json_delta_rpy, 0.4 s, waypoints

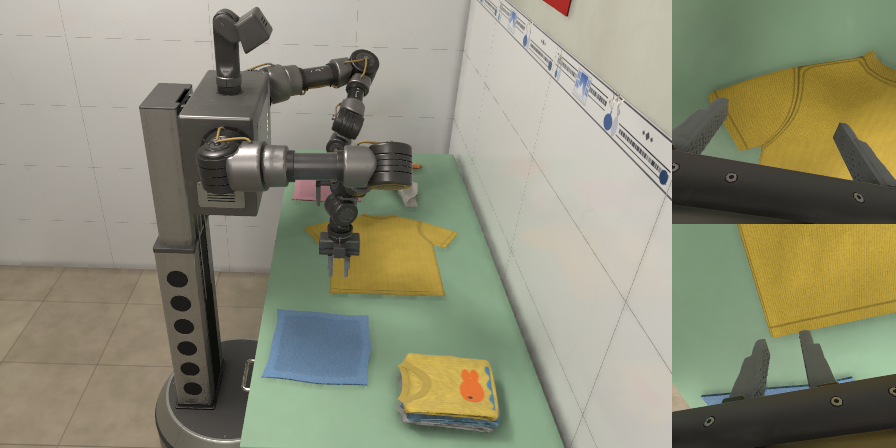R 346 -110 847, 0 0 -100, 100 1 0, 32. L 338 241 872, 0 0 -100, 100 1 0, 110. Base. Camera 324 -1445 1838, 1 85 -53, 100 1 3

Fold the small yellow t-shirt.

{"right": {"position": {"x": -0.6, "y": 0.4, "z": -13.9}}, "left": {"position": {"x": -36.2, "y": -22.5, "z": -26.4}, "grip": 0.59}, "base": {"forward": 0.1, "left": 0.0, "turn_left": 0.0}}
